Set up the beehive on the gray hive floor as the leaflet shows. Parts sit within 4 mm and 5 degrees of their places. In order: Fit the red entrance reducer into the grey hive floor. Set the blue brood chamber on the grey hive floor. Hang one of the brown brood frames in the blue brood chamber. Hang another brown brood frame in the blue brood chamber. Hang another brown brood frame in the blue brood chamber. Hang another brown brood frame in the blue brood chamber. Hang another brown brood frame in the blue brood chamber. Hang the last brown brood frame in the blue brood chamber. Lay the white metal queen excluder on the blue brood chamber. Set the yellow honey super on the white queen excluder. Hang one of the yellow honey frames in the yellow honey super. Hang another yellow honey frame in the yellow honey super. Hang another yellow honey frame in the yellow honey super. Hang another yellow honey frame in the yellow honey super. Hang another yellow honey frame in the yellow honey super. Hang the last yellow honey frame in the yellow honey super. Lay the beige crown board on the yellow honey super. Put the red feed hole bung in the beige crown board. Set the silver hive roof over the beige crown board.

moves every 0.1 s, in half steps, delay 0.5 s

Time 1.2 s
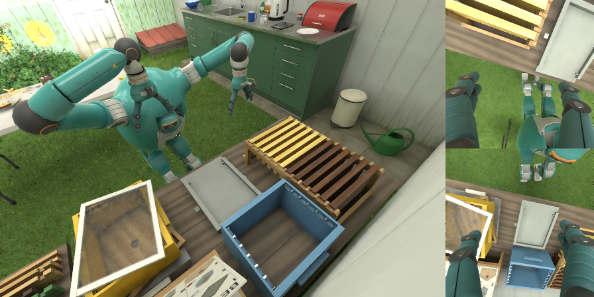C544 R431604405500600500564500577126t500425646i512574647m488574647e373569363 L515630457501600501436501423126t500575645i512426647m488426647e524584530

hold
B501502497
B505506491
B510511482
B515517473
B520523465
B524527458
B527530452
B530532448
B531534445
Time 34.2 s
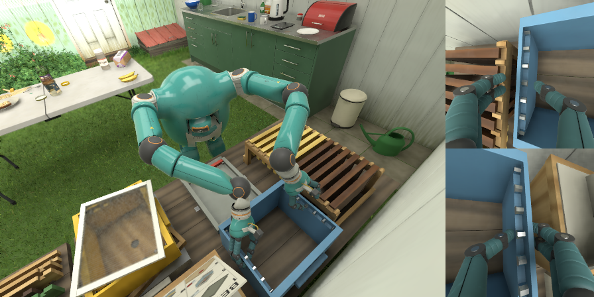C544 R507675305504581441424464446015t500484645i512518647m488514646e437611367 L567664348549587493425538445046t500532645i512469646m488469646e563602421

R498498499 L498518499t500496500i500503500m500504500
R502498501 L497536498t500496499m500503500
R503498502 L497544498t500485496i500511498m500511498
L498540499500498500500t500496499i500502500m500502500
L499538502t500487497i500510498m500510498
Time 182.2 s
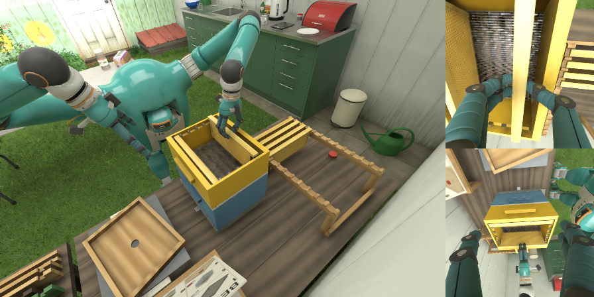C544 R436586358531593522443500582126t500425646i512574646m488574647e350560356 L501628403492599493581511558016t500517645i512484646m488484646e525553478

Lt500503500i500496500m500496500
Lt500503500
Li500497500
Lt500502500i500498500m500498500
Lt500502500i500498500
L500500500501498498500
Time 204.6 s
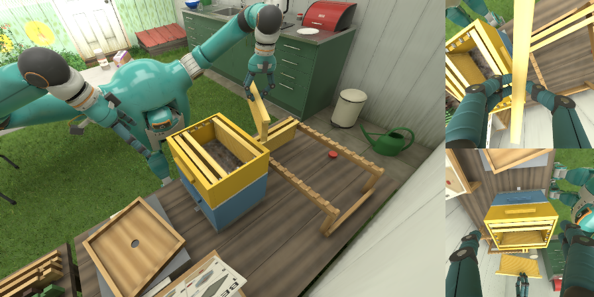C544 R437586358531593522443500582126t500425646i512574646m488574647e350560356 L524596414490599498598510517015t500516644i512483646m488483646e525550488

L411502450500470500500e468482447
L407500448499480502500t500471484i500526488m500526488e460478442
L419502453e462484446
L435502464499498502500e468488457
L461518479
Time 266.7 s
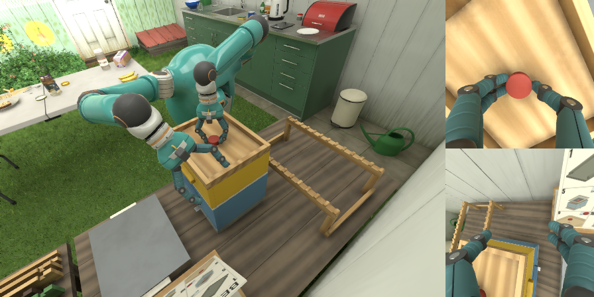C544 R488599329559578482436532431095t500443646i512555647m488555646e399577386 L486623391501599485400501501039t500528646i512473647m488472646e529554459

Lm500499500
hold
hold
L500476500
L500450500i500499500m500501500
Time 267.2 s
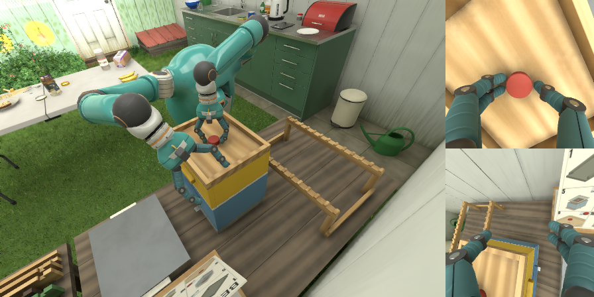C544 R488599329559578482436532431095t500443646i512555647m488555646e399577386 L486623391500599485400501501048t500532646i512469647m488467646e530554459

L500440500
L500448500
L499468502t500501500
L500490500
hold
L500500500
hold
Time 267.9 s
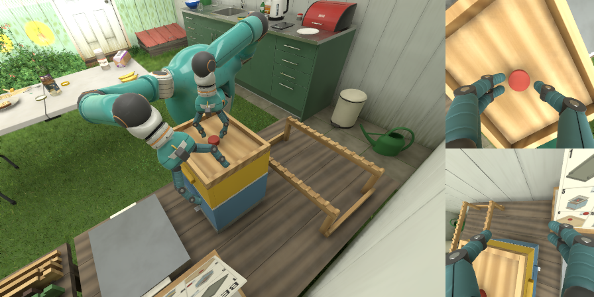C544 R488599329559578482436532431095t500443646i512555647m488555646e399577386 L486613391500599485400500501048t500532646i512468647m488467646e529551461

B499498500
B497495500
L498500499 B494492500
B492489500
B489486499
B487482499
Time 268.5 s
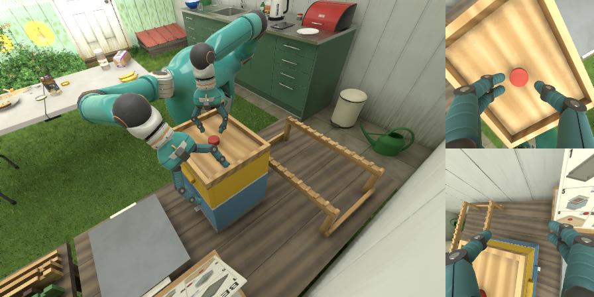C544 R488599329559578482436532431095t500443646i512555647m488555646e399577386 L486610391500599485400500500048t500533646i512468647m488467646e528550461

B485479500
B484476500
B482474499
B480472499
B478470500
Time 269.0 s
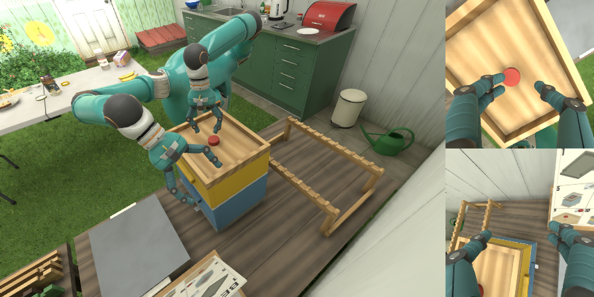C544 R481599329559579482435532431095t500443646i512555647m488555646e391577386 L479610391500599485400500501048t500533646i512468647m488467646e520550461

B477467500
B476465499
B474464499
B473463499
B473462499
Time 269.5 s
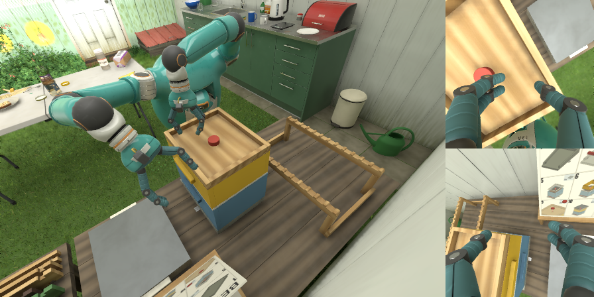C544 R463599329559579482435532431095t500443646i512555647m488555646e373577386 L462610391500599485400500501048t500533646i512468647m488467646e502550461

B473461499
B472461499
B472461499
B472461499
B472461500
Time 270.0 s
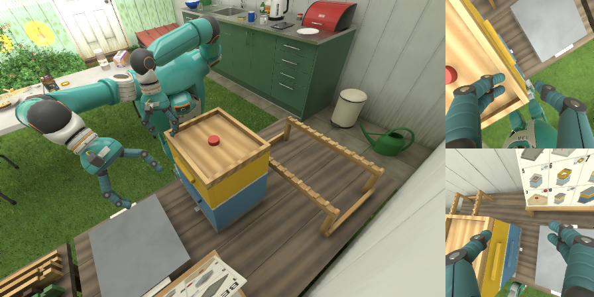C544 R439599329559578481435532431095t500443646i512555647m488555646e348577386 L437610391500599485400500501048t500533646i512468647m488467646e478550461

B473461500
B474463499
B474464499
B475466499
B477467499
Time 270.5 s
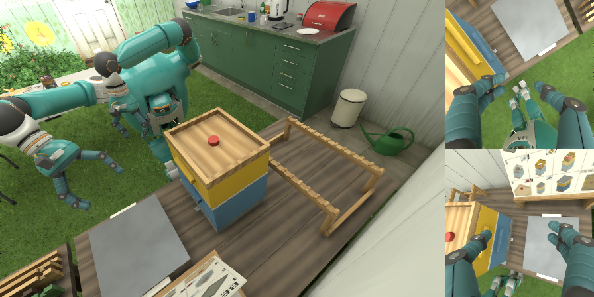C544 R412599329559578481435532431095t500443646i512555647m488555646e322577386 L411610391500599485400500501048t500533646i512468647m488467646e451550461

B479469499
B480472500
B481474500
B483477500
B485480499
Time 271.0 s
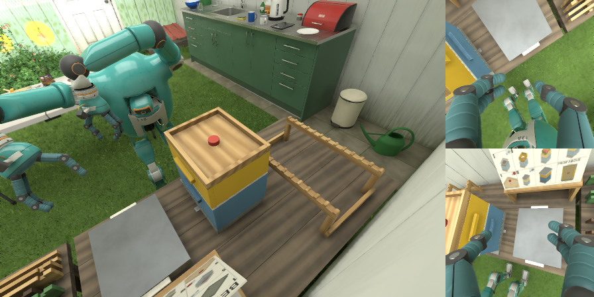C544 R387599329559578481435532431095t500443646i512555647m488555646e298577387 L386610391500599485400501502048t500533646i512468647m488467646e428550460

B488482499
B490485500
B492489500
B494492500
B497495500
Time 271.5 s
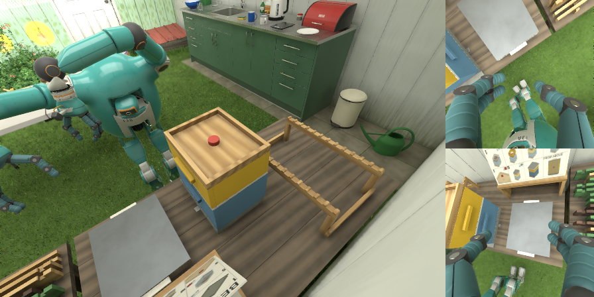C544 R370599329559578481435532431095t500443646i512555647m488555646e281577387 L369610392500599485400501502048t500533646i512468647m488467646e411550461

hold
hold
hold
hold
hold
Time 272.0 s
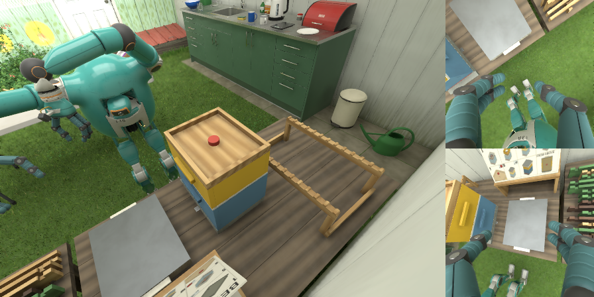C544 R361599329559578481435532432095t500443646i512555647m488555646e274577387 L361610391500599485400501502048t500533646i512468647m488467646e404550460

hold
hold
R503526499 L519518489493494503500t500502500i500498500m500499500
R504552501 L537540477485488504500t500510500i500490500m500491500
R506580499 L556560467478482507500t500518500i500482500m500482500
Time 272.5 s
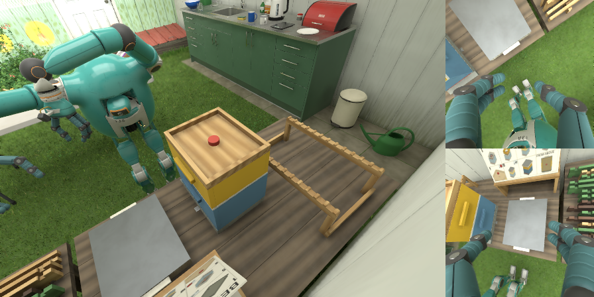C544 R362599329559578481435532432095t500443646i512555647m488555646e274577387 L361610391500599485400500502048t500533646i512468647m488467646e404550460

R508594498500498500500 L566566460474480509500t500524500i500476500m500476501
R508602498 L571572456473478508500t500521500i500478500m500478500
R507602500 L571574456471478507500i500486499
R507604500500498500500 L569574457471478507500t500506499
R507604500e504528493 L569574457471478507500e511510498
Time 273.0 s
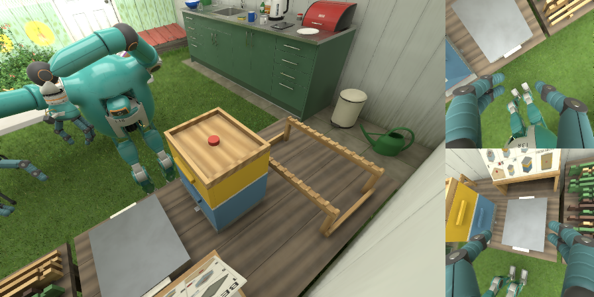C544 R362606329559578481435532432095t500443646i512555647m488555646e272580387 L366616388499597478400498496058t500539646i512463647m488463646e411551461

R509602501 L571574456471478504500e490506493
R507600500498498499500 L571572456471478504500e491520484
R508600498 L567572458472478503500e500538478
R508600498 L566576460472478503500e516562472
R507580500e511524495 L561574459472478503500e532582473
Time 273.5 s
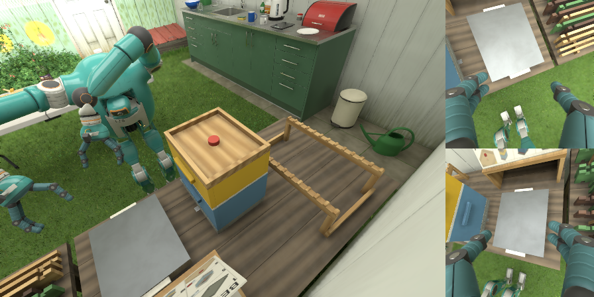C544 R365634328559579482436532431095t500443646i512555647m488555646e272588385 L385636376499588453403488478106t500562646i512439647m488439647e421555461

R503558499e511528495 L558572460473480501500e543596478
R503532499 L542566470480486501500e536590483
L523554484487492501500e521568490
L508538496
R500498500 L502510497
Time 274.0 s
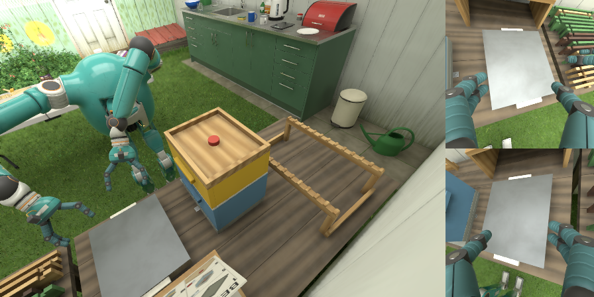C544 R367661328560578482436533430095t500443646i512555647m488555646e275597383 L403656364508573433410477464107t500563645i512438646m488438647e424568455

L500506500
hold
hold
R507518486 L509516489
R514540471 L521536476
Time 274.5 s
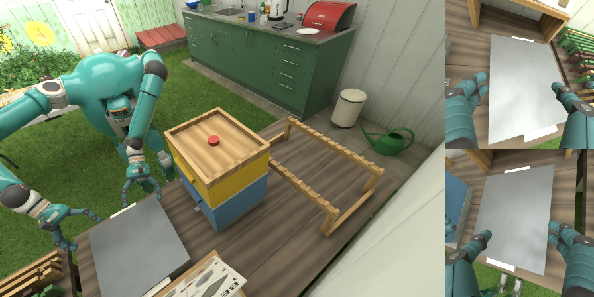C544 R368667328560578482436532430095t500443646i512555647m488555646e276600383 L411669358514564425414471459107t500563645i512438646m488438647e429583453

R522564460501498503500 L532558463
R528570451 L537566455e494586491
R527574453 L532570459
R521570461 L527566467
R511560476 L517554478e487574501
